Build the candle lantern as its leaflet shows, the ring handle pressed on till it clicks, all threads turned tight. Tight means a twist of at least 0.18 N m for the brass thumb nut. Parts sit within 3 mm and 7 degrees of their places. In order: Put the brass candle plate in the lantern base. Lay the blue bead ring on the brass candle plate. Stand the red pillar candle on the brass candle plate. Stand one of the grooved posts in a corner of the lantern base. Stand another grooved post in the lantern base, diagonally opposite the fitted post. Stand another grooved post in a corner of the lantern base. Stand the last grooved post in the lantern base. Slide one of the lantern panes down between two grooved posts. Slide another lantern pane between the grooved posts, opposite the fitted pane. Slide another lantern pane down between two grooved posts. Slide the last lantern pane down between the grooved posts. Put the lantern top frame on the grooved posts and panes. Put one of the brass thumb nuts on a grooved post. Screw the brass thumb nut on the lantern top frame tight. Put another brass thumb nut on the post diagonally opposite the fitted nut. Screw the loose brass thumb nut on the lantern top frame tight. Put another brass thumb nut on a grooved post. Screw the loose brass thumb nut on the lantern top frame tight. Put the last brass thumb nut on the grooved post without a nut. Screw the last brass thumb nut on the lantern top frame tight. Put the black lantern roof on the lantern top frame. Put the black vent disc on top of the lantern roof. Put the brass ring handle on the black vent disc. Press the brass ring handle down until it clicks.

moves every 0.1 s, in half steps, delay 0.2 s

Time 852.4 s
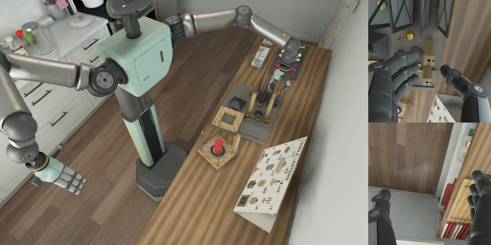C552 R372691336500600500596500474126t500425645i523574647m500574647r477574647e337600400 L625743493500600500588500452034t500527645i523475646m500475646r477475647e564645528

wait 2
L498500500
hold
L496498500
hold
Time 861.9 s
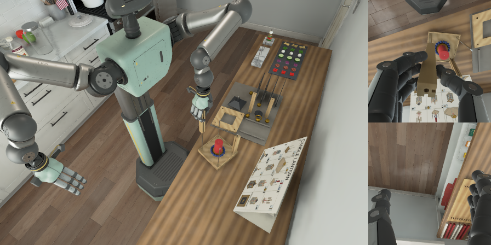C552 R372691335500600500596500474126t500425645i523574647m500574647r477574647e337600400 L508709422497600498577503564017t500517645i523488646m500481647r477488646e549615482

L500510504
L500510504
hold
hold
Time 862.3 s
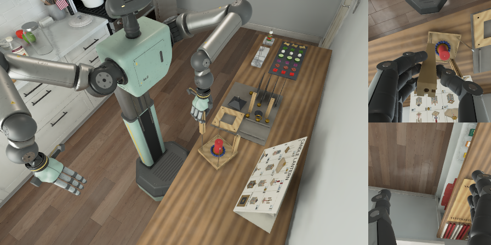C552 R372691335500600500596500474126t500425645i523574647m500574647r477574647e337600400 L508711422497600498577503564017t500517645i523488646m500481647r477488646e550616481

hold
L500514504
L500534502
L500554502
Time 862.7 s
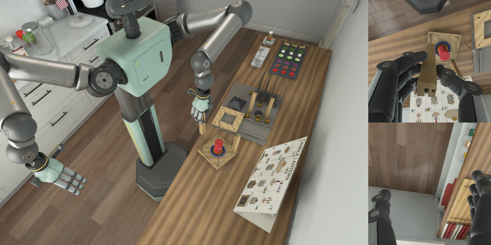C552 R372691335500600500596500474126t500425645i523574647m500574647r477574647e337600400 L508712422497600498577503564017t500517645i523488646m500481647r477488646e550617481

L502568502e504538480
L502578504e504544478
L502580504e504550478
L500582504e504554478
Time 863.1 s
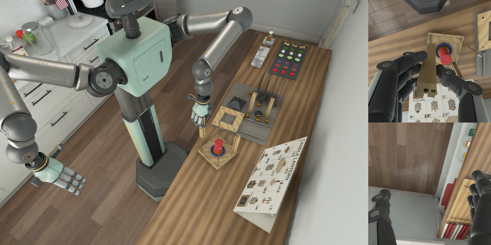C552 R372691335500600500596500474126t500425645i523574647m500574647r477574647e337600400 L508723422497600498577503564017t500517645i523488646m500481647r477488646e551623478

L500582504e502554480
L502578502e498554480
L500576502e500552484
L500562502
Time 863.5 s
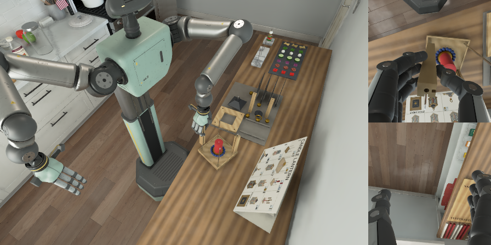C552 R372691335500600500596500474126t500425645i523574647m500574647r477574647e337600400 L508743422497600498577503564017t500517645i523488646m500481647r477488646e552637472

L500548504
L500532504
L500522504
L498512504
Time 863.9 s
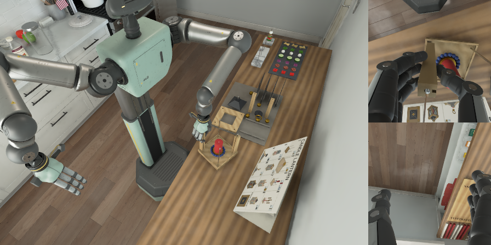C552 R372691335500600500596500474126t500425645i523574647m500574647r477574647e337600400 L508755422497600498577503564017t500517645i523488646m500482647r477488646e551644471

L494506503
L494502503
L494504503
hold
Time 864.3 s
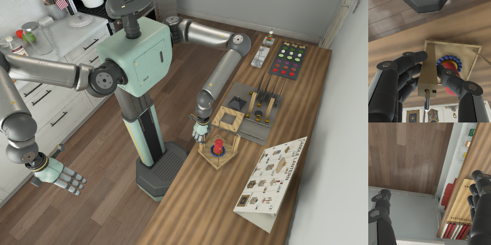C552 R372691335500600500596500474126t500425645i523574647m500574647r477574647e337600400 L508759422497600498577503564017t500517645i523488646m500482647r477488646e551647470

hold
Lr500501500
hold
Lt500495499m500506498
Lt500498500m500502500
Lt500501500m500499500r500499500
Li500499500r500498500
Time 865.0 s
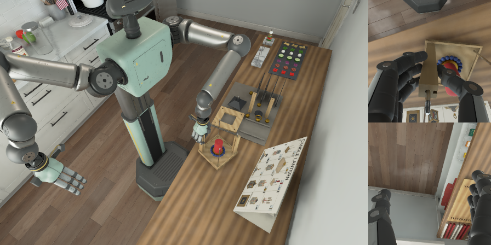C552 R372691335500600500596500474126t500425645i523574647m500574647r477574647e337600400 L507759422498600498577503564018t500518645i523488646m500482647r477489646e551647470

Li500498500m500499500
Lt500500499m500498500r500497500
L500498502t500502499i500496500m500496500r500496500
Lt500506499i500493500m500494500r500492500
Lt500506500i500492501m500496500r500492501
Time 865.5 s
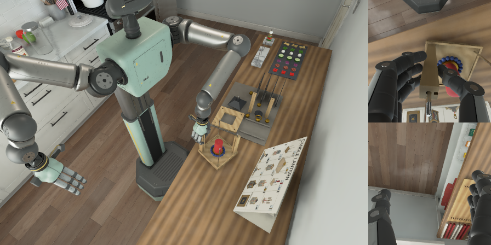C552 R372691335500600500596500474126t500425645i523574647m500574647r477574647e337600400 L507759422497600498577504564023t500521645i523486646m500480647r477486646e551647470

Lt500504500m500499500
L500496504t500501501
L500482504r500498500
L500464504t500499500i500499500
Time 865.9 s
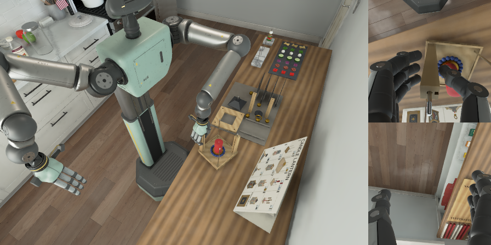C552 R372691335500600500596500474126t500425645i523574647m500574647r477574647e337600400 L507759422497600498577504564031t500525645i523478646m500477647r477478647e551647470

L500442504
L500426504t500501500i500498500m500498500r500498500e499446510
L503416506t500502500i500497500r500498500
L509416511500498500500i500498500
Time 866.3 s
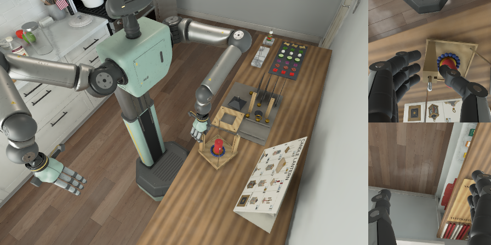C552 R372691335500600500596500474126t500425645i523574647m500574647r477574647e337600400 L507748422497600498577504564030t500525645i523477646m500477647r477477647e552639472

L529430527500496500500
L551448546500494500500
L568470561502492500500e530476582
L577490569502490500500e529486588
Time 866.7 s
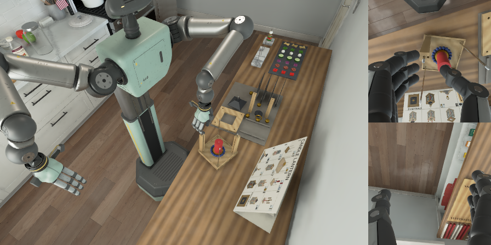C552 R372691335500600500596500474126t500425645i523574647m500574647r477574647e337600400 L511734425498600497576504565033t500526645i523475646m500475647r477475647e553631478

L581504569502490500500
L581512569500490498500
L581514571500490498500
L579512571502490498500
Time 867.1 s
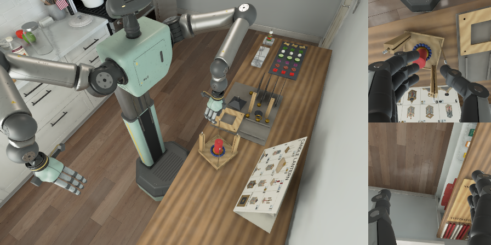C552 R372691336500600500596500474126t500425645i523574647m500574647r477574647e337600400 L528732439498600498571503570033t500527645i523475646m500475647r477475647e560628497

L581510571502490500500e505508583
L581512571500490500500e500506580
L581512571500490498500
L581512571502490498500
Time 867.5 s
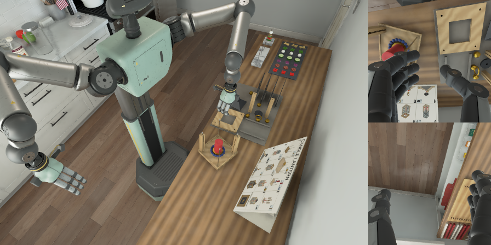C552 R372691335500600500596500474126t500425645i523574647m500574647r477574647e337600400 L547736456498600498565503576033t500527645i523475646m500475647r477475647e563631522

L581512571502490498500
L579512571500490498500
L581512571500490498500e488512559
L579512569500490498500e487506545
